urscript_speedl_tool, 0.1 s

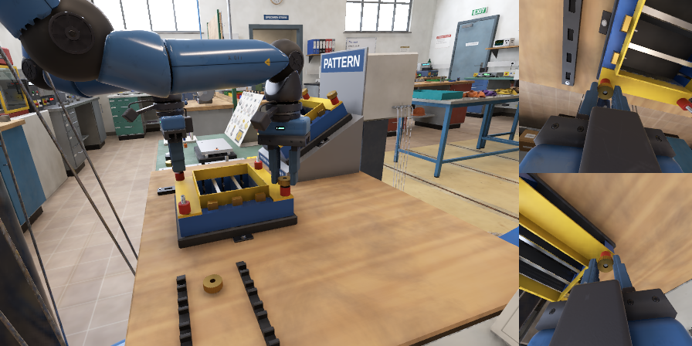R 44 206 542, 0 100 0, 94 0 -35, 29. L -211 205 658, 0 100 0, 38 0 -92, 29. Base. Camera 313, -1 34 94, 100 4 0

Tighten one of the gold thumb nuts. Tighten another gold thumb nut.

speedl(in_tool([-0.002, -0.002, 0.001, 0.00, -0.02, 2.24]), a=5) # right
rq_move(254) # right
speedl(in_tool([0.000, 0.000, 0.000, -0.02, -0.01, 2.24]), a=5) # left
rq_move(255) # left
set_base([0.000, 0.000, 0.00])
